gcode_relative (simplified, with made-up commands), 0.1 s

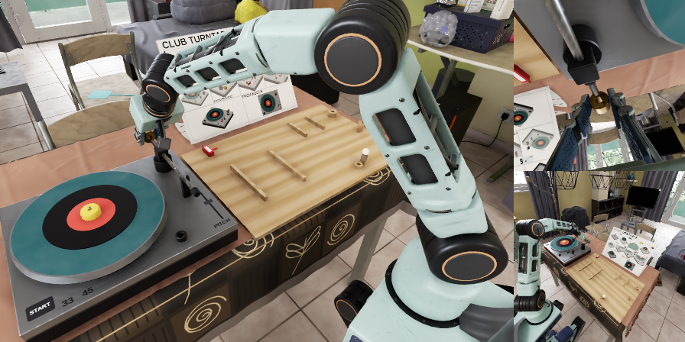R 712 146 127, 63 -12 -77, 18 98 0, 31. Base. Camera 39 476 583, 52 -58 -63, -73 -69 2

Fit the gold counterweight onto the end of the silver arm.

G91 G1 X-4.8 Y0.8 Z-1.5 A0.0 B0.0 C0.0 S0.0
